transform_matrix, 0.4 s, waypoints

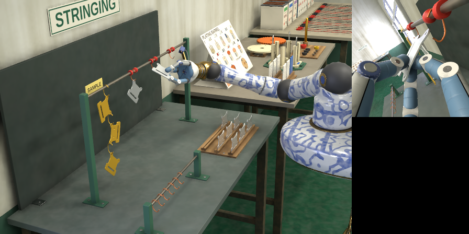R 645 121 319, 34 92 20, 50 0 -86, 0, tips 0 -9 147, 6 4 146, -6 4 146. Base. Camera -136 1674 855, 40 -83 -38, -91 -42 -4
matrix: 0.796 0.504 0.336 0.645 -0.390 0.003 0.921 0.121 0.463 -0.863 0.200 0.319; gripper: 0.000; thumb: 0.000 -0.009 0.147; index: 0.006 0.004 0.146; middle: -0.006 0.004 0.146
base: 0.000 0.000 0.000

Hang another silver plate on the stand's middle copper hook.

matrix: 0.796 0.504 0.336 0.647 -0.391 0.004 0.920 0.123 0.463 -0.864 0.200 0.314; thumb: 0.000 0.006 0.139; index: -0.005 -0.008 0.137; middle: 0.004 -0.007 0.138
